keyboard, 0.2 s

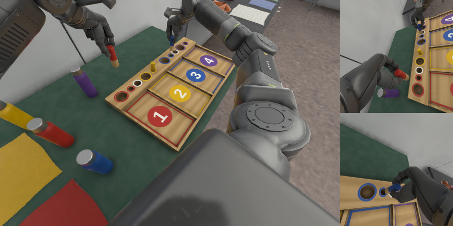R 36 384 709, -1 100 2, -50 -2 87, 16, tips 14 31 124, 23 62 125, 6 62 125, -10 43 56, -22 42 51. L -192 270 409, 5 100 3, 1 3 -100, 12, tips 16 -31 124, 24 -63 126, 6 -54 124, -10 -43 56, -22 -42 51. Base. Head -43 54. Camera 1315, 5 85 53, 100 -6 0

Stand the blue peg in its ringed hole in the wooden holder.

R> x15 L> d19 f30 w14 e1 x12
